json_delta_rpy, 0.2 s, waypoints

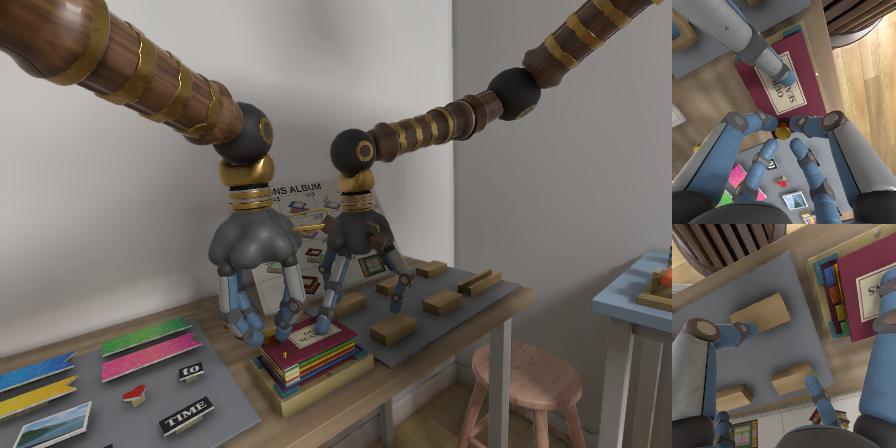R 409 257 858, 1 -1 -100, 77 64 0, 105, tips 0 -63 179, 145 0 158, 0 62 179, -146 0 158. L 327 448 891, 0 -1 -100, -77 -63 1, 32, tips 0 25 179, 25 0 179, 0 -26 179, -26 0 179. Base. Camera -126 466 1125, 94 -29 -19, -31 -95 -8

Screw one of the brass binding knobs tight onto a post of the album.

{"right": {"position": {"x": 0.6, "y": -1.9, "z": -3.1}, "rotation": {"roll": -1.5, "pitch": -1.2, "yaw": 0.1}, "thumb": {"thumb_x": 0.0, "thumb_y": -0.1, "thumb_z": 0.0}, "index": {"index_x": -10.2, "index_y": 0.0, "index_z": 8.1}, "middle": {"middle_x": 0.0, "middle_y": 0.0, "middle_z": 0.1}, "ring": {"ring_x": 0.4, "ring_y": 0.0, "ring_z": 0.6}}, "left": {"position": {"x": 0.7, "y": 0.1, "z": -1.4}, "rotation": {"roll": 0.2, "pitch": -0.1, "yaw": 23.0}, "thumb": {"thumb_x": 0.0, "thumb_y": -0.5, "thumb_z": -0.5}, "index": {"index_x": -0.5, "index_y": 0.4, "index_z": 0.0}, "middle": {"middle_x": 0.0, "middle_y": -0.1, "middle_z": 0.0}, "ring": {"ring_x": 0.1, "ring_y": 0.0, "ring_z": 0.0}}, "base": {"forward": 0.0, "left": -0.1, "turn_left": 0.0}}
